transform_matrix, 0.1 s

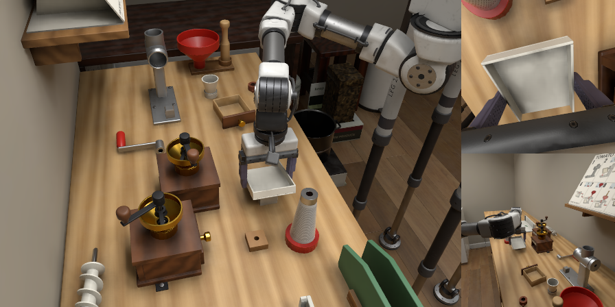R 662 -7 59, 0 0 -100, 96 -26 0, 96. Camera 1043 549 714, -35 -67 -66, -89 46 0
matrix: 0.263 0.965 0.000 0.662 0.965 -0.263 0.002 -0.007 0.002 -0.001 -1.000 0.059; gripper: 0.096

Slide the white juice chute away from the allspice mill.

matrix: 0.263 0.965 0.000 0.657 0.965 -0.263 0.003 -0.003 0.003 -0.001 -1.000 0.061; gripper: 0.092
